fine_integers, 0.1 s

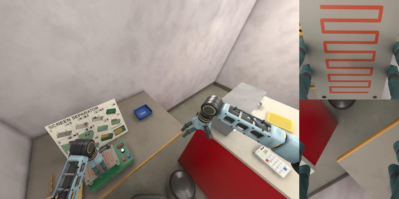R 418 -257 255, 0 0 -100, 0 100 0, 112, tips 19 -66 131, 19 66 131, -19 66 131, -19 -66 131. L 303 280 123, 0 0 -100, -80 -59 0, 107, tips 18 63 132, 19 -60 133, -19 -60 133, -19 63 132. Base. Head 0 43. Camera 136 -1 776, 73 0 -68, 0 -100 0
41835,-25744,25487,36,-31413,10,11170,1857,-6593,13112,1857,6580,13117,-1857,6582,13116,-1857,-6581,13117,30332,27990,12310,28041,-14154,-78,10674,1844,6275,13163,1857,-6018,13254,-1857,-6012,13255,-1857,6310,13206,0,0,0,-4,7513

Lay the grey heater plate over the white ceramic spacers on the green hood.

41829,-25759,25485,36,-31422,12,11170,1857,-6583,13117,1857,6567,13123,-1857,6567,13123,-1857,-6567,13123,30335,27952,11981,28038,-14154,-76,9202,1842,3694,13570,1857,-1840,13421,-1857,-1835,13417,-1857,2591,13613,-1,-16,0,-6,7512
